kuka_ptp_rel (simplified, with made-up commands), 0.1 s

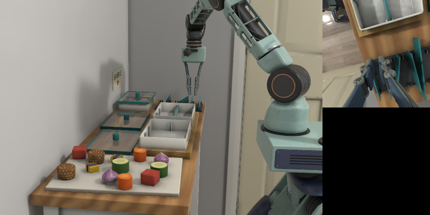R joints 30 38 -43 85 27 68 17, 319 -461 100, 0 1 -100, 100 -7 0, 13. Torso joints 325. Base. Camera 333 1313 459, 6 -97 -24, -100 -7 1

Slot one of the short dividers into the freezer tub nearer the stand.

PTP_REL {A1 3.21, A2 2.17, A3 0.67, A4 -3.84, A5 0.61, A6 1.52, A7 -1.22}
